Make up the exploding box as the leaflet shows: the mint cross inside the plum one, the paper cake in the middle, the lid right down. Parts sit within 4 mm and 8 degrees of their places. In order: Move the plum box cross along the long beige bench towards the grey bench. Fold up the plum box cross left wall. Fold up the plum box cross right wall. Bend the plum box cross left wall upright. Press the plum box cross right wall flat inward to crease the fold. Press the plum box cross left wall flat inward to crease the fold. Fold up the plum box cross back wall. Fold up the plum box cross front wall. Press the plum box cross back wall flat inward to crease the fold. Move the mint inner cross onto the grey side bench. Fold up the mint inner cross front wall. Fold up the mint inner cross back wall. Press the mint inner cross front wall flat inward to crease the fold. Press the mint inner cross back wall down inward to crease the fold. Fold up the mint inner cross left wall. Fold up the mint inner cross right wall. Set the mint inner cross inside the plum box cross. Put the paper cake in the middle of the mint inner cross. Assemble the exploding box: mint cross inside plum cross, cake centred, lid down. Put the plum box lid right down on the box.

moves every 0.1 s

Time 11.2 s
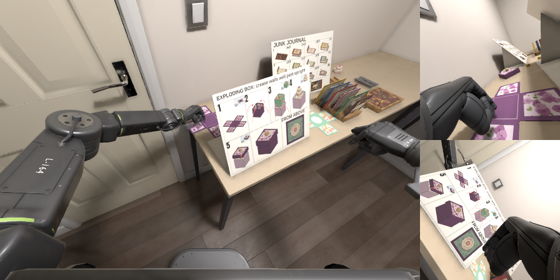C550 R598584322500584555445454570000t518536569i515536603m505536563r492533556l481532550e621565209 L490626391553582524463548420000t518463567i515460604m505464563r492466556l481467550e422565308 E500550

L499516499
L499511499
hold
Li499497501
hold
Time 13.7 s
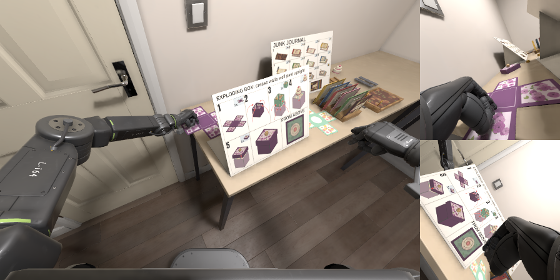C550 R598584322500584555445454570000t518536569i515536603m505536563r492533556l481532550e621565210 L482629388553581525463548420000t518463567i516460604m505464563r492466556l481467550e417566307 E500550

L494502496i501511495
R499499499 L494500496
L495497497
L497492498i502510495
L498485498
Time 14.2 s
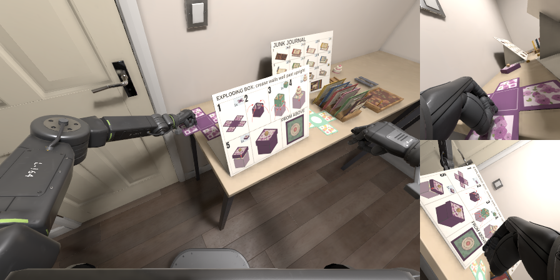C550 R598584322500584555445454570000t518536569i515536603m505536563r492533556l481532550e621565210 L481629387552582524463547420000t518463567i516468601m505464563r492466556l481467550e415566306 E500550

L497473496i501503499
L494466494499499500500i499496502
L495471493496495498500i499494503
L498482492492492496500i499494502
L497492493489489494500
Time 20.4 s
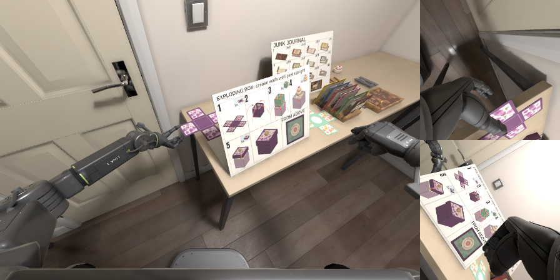C550 R598584322500584555445454570000t518536569i515536603m505536563r492533556l481532550e621565210 L463631374572500570500400500058t513497606i520426606m505425606r492466556l482467550e397592279 E500550

L517499508t500496499i500510500m500512500
L516499507t500492499i500511500m500512500
L511499505t500491500i500511500m500512500
Lt500491500i500506500m500506500
Lt500489500i500506500m500506500
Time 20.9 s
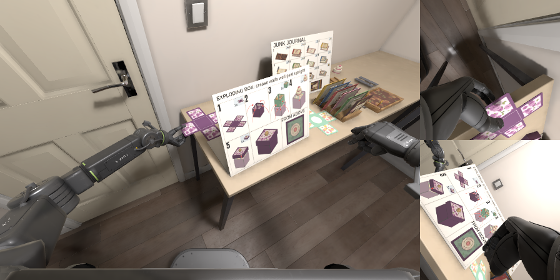C550 R598584322500584555445454570000t518536569i515536603m505536563r492533556l481532550e621565210 L468632377571500570500400500033t513486605i520441606m505441606r492466556l482467550e401594282 E500550

Lt500490500
Lt500497499i500505499m500504499r500500499
Lt500499500i500503500
Lt500495500i500506500m500506500
Lt500496500m500504500
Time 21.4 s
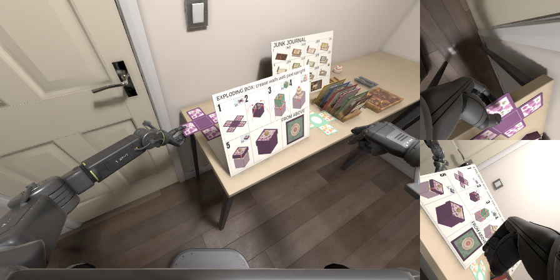C550 R598584322500584555445454570000t518536569i515536603m505536563r492533556l481532550e621565210 L468632377571500570500400500019t513478605i520447606m505447605r492466555l482467550e401594282 E500550

Lt500494500i500506500m500504500
Lt500494500i500506500m500505500
Li500506500m500505500
Lt500495500i500506500m500505500
Lt499494500i500505500m500505500
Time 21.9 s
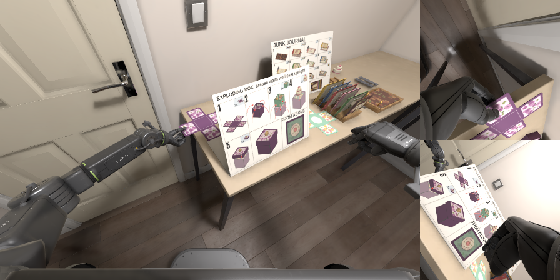C550 R598584322500584555445454570000t518536569i515536603m505536563r492533556l481532550e621565210 L468632377571500570500400500004t513471605i520455606m505454605r492466555l482467550e401594282 E500550

Lt499494500m500505500
Lt500494500
Lt500497499i499504499m500501499
Lt501491497i498507498m500503498r500500499l500500499
Lt502486494i498509496m499506496r500500497l501500498
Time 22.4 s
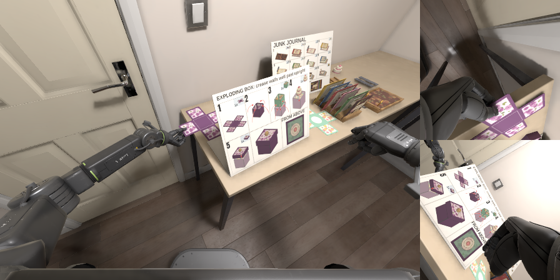C550 R598584322500584555445454570000t518536569i515536603m505536563r492533556l481532550e621565210 L468632377571500570500400500000t512467605i520458606m506457605r492466555l482467549e401594282 E500550

Lt502485493i498509496
Lt502484493i498509496m499507496l501500498
Lt502484494r500500498l501500498
Lm500507497r500500498
Lr500500498l500500498
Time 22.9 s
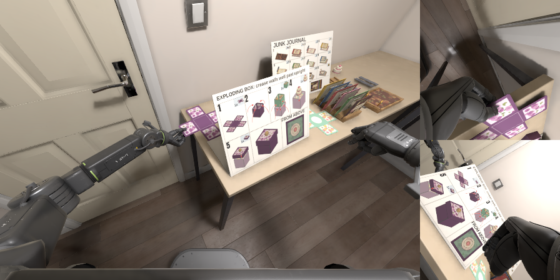C550 R598584322500584555445454570000t518536569i515536603m505536563r492533556l481532550e621565210 L468631377571500570500400500000t513467605i522459605m506458605r492466551l483467546e401594282 E500550

hold
Lm499506497r500500498l500500498
hold
L498495499
L495488498r500499498l500499499
L492481497
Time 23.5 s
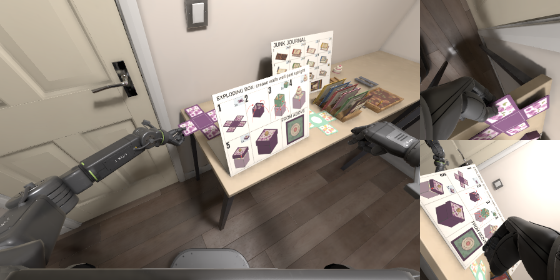C550 R598584322500584555445454570000t518536569i515536603m505536563r492533556l481532550e621565210 L467630376571500570500400500000t513467605i522459605m506457605r492466548l482467544e400593282 E500550

L489475496
L489474495
L489475495
L492481496
L494488498
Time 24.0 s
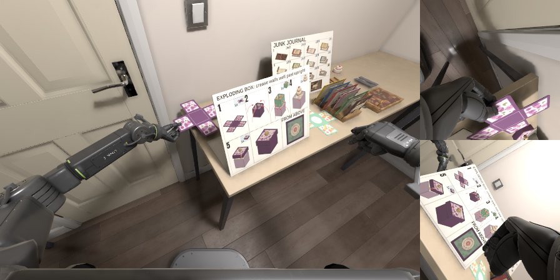C550 R598584322500584555445454570000t518536569i515536603m505536563r492533556l481532550e621565210 L463621375571500570500400500000t513467605i522459605m506457605r492465548l482466544e396589280 E500550

Lt503483493i495509496r499499499l500499499
L499497499
hold
hold
hold
Li499509497r500499500 E492498
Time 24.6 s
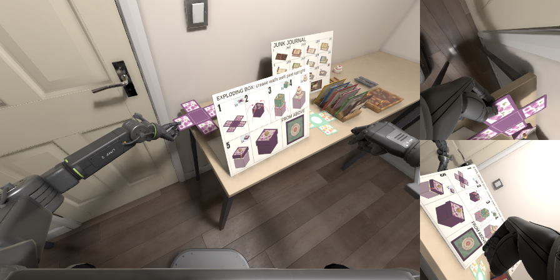C550 R598584322500584555445454570000t518536569i515536603m505536563r492533556l481532550e621565210 L463620375571500570500400500000t513467604i519458605m506457605r491465547l482465543e395589280 E500550

E470492
E438483
E403473
E376466
E361462
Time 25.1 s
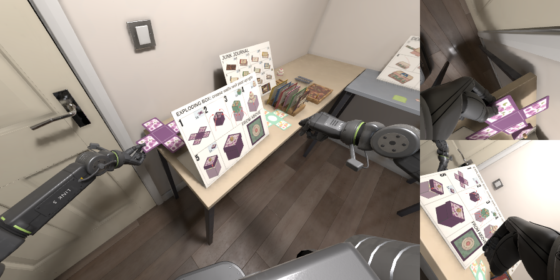C545 R564586348482584552426454548000t518536569i515536603m505536563r492533556l481532550e622567249 L419622355545500589500400500000t513467605i521459605m506457605r491464547l482465543e385590243 E481545

E361462
E377466
E406474
E443484
hold
